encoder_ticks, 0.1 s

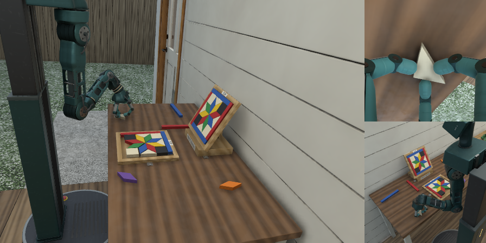R joints -52 -11 132 -33 -96 -134, 282 160 830, 0 0 -100, -100 9 0, 26, tips 0 -22 136, 19 11 136, -18 10 136. Torso joints 662. Base. Camera 170 -1185 1431, 31 85 -42, 95 -30 9
1461,1927,3550,1676,957,521,26,0,-22,136,19,11,136,-18,10,136,662,0,0,2048

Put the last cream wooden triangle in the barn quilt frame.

1465,1937,3579,1676,926,496,23,0,-21,135,17,10,135,-16,9,134,662,0,0,2048
